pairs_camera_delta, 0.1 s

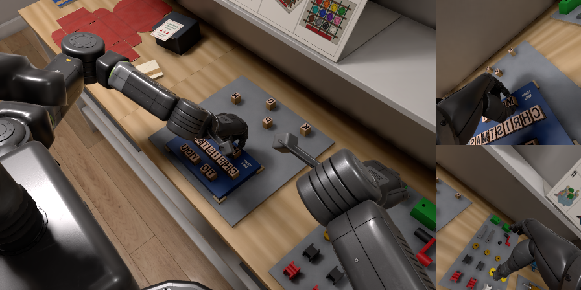R 227 100 626, 11 60 79, 77 -55 32, 96, tips 15 -12 123, 21 106 124, 4 106 125, -13 107 122, -28 104 102. L 44 13 981, 10 61 79, -75 57 -34, 7, tips 15 -31 124, 16 -61 125, 6 -45 63, -10 -43 56, -22 -42 51. Base. Camera 1612, -11 -60 -79

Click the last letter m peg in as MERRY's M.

R: position x=+0 y=+0 z=+0 rotation rx=+0.0 ry=-0.1 rz=+0.0 | L: position x=-1 y=+4 z=+7 rotation rx=+0.0 ry=-0.4 rz=+0.2 grip=-7 thumb thumb_x=+5 thumb_y=-38 thumb_z=-18 index index_x=+6 index_y=+35 index_z=-18 middle middle_x=+0 middle_y=+0 middle_z=+0 ring ring_x=+0 ring_y=+0 ring_z=+0 little little_x=+0 little_y=+1 little_z=+0 | base forward=+0 left=+0 turn_left=+0.0
